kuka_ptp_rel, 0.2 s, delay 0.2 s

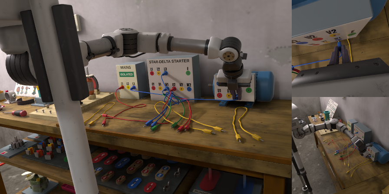R joints 17 95 101 82 115 77 93, 667 -527 64, 48 -14 -86, -29 -96 -1, 10. Torso joints 572. Base. Camera -287 -426 343, 93 26 -26, 24 -97 -11

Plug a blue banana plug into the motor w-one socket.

PTP_REL {A1 0.05, A2 -0.05, A3 0.01, A4 -0.47, A5 -0.05, A6 -0.18, A7 0.38}
GRIP(0.0)
